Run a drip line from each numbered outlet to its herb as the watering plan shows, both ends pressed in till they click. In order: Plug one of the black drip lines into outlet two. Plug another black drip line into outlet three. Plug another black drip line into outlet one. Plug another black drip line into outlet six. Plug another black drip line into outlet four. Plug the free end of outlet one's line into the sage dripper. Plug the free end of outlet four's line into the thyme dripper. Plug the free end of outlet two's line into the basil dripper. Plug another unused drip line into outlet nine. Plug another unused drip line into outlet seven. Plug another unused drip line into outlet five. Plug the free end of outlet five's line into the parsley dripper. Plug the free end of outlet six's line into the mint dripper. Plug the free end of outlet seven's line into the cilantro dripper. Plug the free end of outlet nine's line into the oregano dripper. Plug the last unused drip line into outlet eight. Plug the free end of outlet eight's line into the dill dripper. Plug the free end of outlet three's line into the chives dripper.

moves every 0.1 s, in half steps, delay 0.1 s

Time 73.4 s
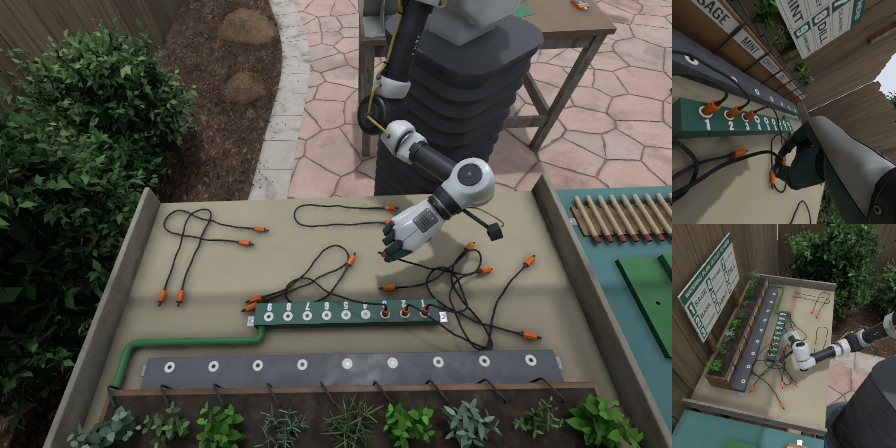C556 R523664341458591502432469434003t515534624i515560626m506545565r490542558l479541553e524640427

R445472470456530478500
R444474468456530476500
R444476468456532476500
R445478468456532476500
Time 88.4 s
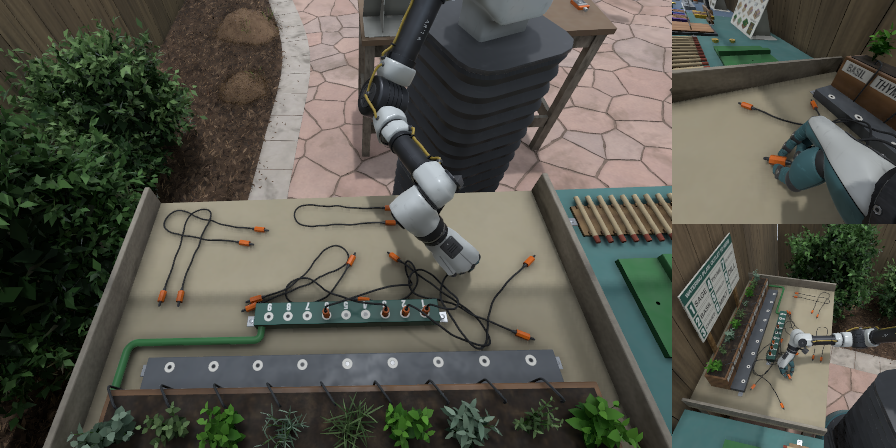C556 R567680348532591527564500423003t515533624i516558625m507544568r490540560l479540554e524632431

R481446494476480505500
R468448487468474507500t501514495m500500497r500501498l500501498
R455448480461470508500
R446452474459470510500
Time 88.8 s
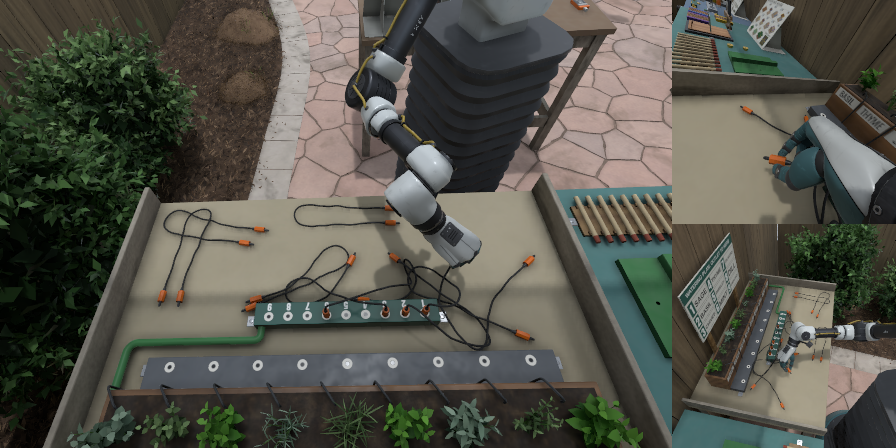C556 R562670346525596515575490434003t515533624i516558625m507544565r490540558l478541552e517628432

R439454471459472510500m500501498r500501499l500501499
R437458470459472512500
R433460469459474512500
R433462469458474514500r499502499
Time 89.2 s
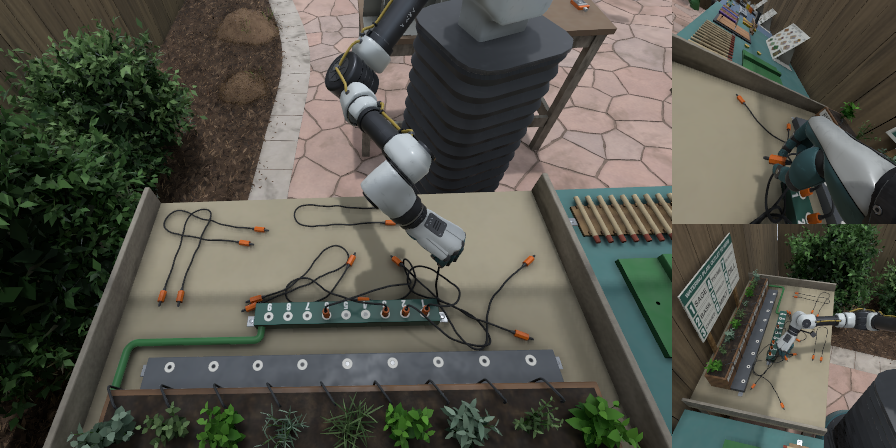C556 R549662339518598491587480455003t515533624i516558625m507545562r490541556l478542551e506618430

R431464469458476516500
R433468469456478515500
R433472467456478515500
R433476467455480517500
